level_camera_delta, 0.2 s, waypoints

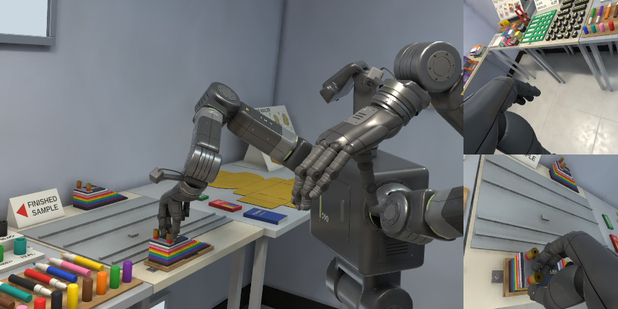R -104 464 1331, 0 100 1, -51 -1 86, 18, tips 15 30 125, 24 63 126, 6 63 126, -10 40 66, -21 39 59. L 169 202 792, 0 100 0, 95 0 31, 96, tips 15 12 123, 21 -106 124, 4 -106 125, -13 -107 122, -28 -104 102. Base. Camera 556, 2 19 98, 100 -10 0

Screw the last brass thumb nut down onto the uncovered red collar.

R500499500499478500499t500500500r500500500l500500500 L500500500500500500500
